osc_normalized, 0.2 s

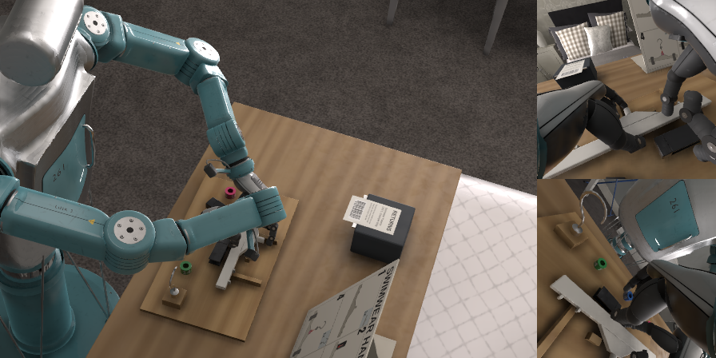R 490 10 61, 1 25 -97, -100 5 0, 26, tips 15 18 125, 15 75 126, 6 44 75. L 547 68 31, 0 -49 -87, -100 0 0, 43, tips 16 -7 124, 15 -87 126, 6 -44 74. Base. Camera 848 -1117 1584, -15 65 -74, 95 29 6

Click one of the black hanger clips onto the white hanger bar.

[0.000, 0.000, 0.000, 0.000, 0.000, 0.000, 0.45, 0.000, 0.000, 0.000, 0.000, 0.000, 0.000, 0.000, 0.000, 0.000, 0.000, 0.000, 0.000, 0.000, 0.000, 0.000, 0.23, 0.000, -0.013, 0.000, 0.000, 0.012, 0.000, 0.000, 0.000, 0.000, 0.000, 0.000, 0.000]
